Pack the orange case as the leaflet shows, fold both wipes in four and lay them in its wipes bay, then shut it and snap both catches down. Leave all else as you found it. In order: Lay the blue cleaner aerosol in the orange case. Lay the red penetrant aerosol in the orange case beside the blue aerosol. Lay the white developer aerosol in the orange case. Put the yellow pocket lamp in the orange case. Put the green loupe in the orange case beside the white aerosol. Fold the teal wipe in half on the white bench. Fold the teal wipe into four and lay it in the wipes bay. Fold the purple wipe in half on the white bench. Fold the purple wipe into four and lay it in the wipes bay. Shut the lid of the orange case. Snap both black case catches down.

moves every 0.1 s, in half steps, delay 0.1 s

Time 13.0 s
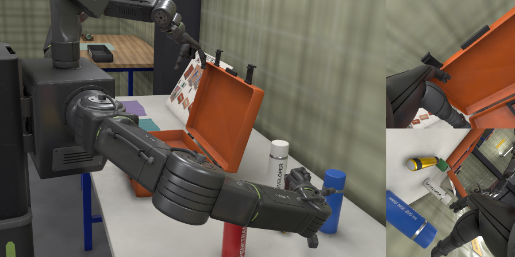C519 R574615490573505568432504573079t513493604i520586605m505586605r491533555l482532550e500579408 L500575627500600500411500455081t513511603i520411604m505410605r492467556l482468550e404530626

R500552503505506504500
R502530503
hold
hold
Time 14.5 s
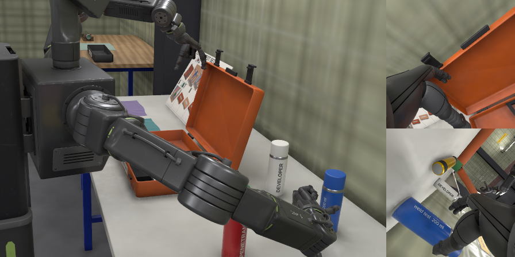C519 R582628497575504566434500575069t513499605i520581606m505580605r491533555l482532550e511584419 L500575627500600500411500455081t513511603i520411604m505410605r492467556l482468550e404530626

R531500530m500501500
R518500519
hold
R501498502
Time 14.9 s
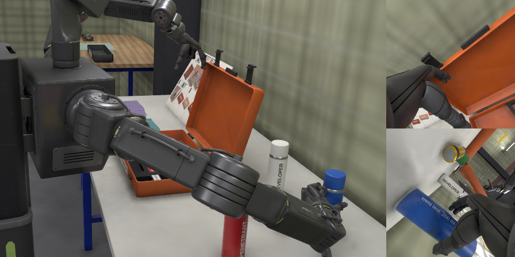C519 R588628502575505566434500575070t513498605i520581606m505581605r491533555l482533550e516585425 L500575627500600500411500455081t513511603i520411604m505410605r492467556l482468550e404530626

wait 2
R498498501t500501500i500499500m500498500
R501498502t500504500i500496500m500495500
hold
Ri500497500m500495500
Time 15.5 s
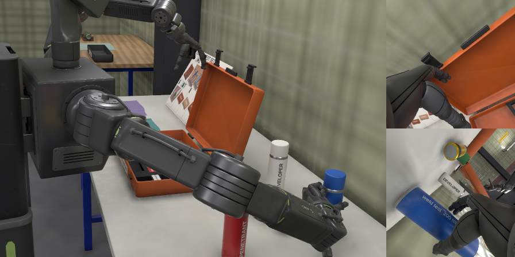C519 R589628502575505566434500575067t513499605i520580606m505579605r491533555l482533550e516585426 L500575627500600500411500455081t513511603i520411604m505410605r492467556l482468550e404530626

Rt500503500i500497500m500495500
Rt500503500i500497500m500495500
Rt500503500i500497500m500495500
Rt500503500i500497500m500495500
